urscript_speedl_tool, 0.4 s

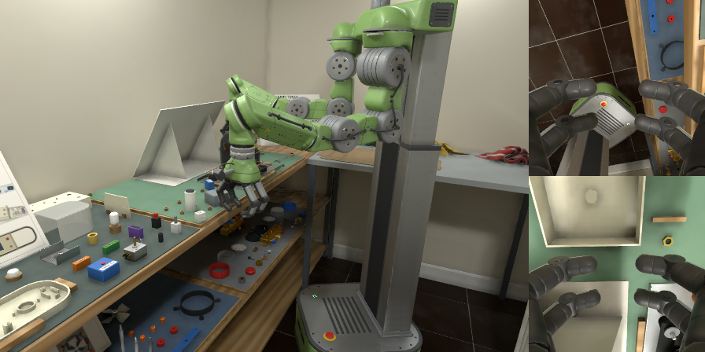R -121 340 1641, 1 100 -1, 91 -1 -41, 32, tips 18 -24 131, 18 24 131, -18 24 131, -18 -24 131. L -50 365 862, -1 100 2, -77 -3 64, 35, tips 18 26 131, 18 -25 131, -18 -26 131, -18 25 130. Base. Camera 1248, 1 29 96, 100 -2 0

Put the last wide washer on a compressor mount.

speedl(in_tool([0.083, -0.207, 0.056, 0.01, 0.00, 0.79]), a=5) # right
rq_move(190) # right
set_thumb([0.000, 0.000, 0.000]) # right
set_index([0.000, 0.000, 0.000]) # right
set_middle([0.000, 0.000, 0.000]) # right
set_ring([0.000, 0.000, 0.000]) # right
speedl(in_tool([-0.001, 0.000, -0.001, 0.00, 0.00, 0.00]), a=5) # left
rq_move(183) # left
set_thumb([0.000, 0.000, 0.000]) # left
set_index([0.000, 0.000, 0.000]) # left
set_middle([0.000, 0.000, 0.000]) # left
set_ring([0.000, 0.000, 0.000]) # left
set_base([0.000, 0.000, 0.000])
